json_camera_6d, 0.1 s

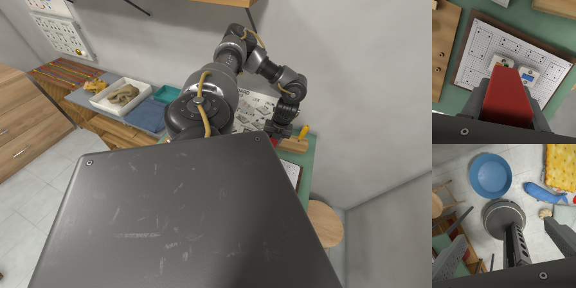R 325 504 -41, 0 61 79, -50 68 -53, 110. L 261 -6 773, 1 60 80, 96 22 -18, 42. Base. Head 80 52. Camera 822, 0 -62 -79
{"right": {"position": [0.325, 0.504, -0.041], "rotation": [0.866, 0.398, -0.303, -0.500, 0.683, -0.532], "gripper": 0.110}, "left": {"position": [0.261, -0.006, 0.773], "rotation": [0.285, -0.765, 0.578, 0.959, 0.224, -0.177], "gripper": 0.042}, "base": [0.000, 0.000, 0.000], "head": [1.395, 0.911]}

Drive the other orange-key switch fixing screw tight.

{"right": {"position": [0.327, 0.502, -0.040], "rotation": [0.866, 0.398, -0.303, -0.500, 0.681, -0.534], "gripper": 0.110}, "left": {"position": [0.261, -0.001, 0.782], "rotation": [0.292, -0.759, 0.583, 0.956, 0.227, -0.183], "gripper": 0.032}, "base": [0.000, 0.000, 0.000], "head": [1.395, 0.911]}
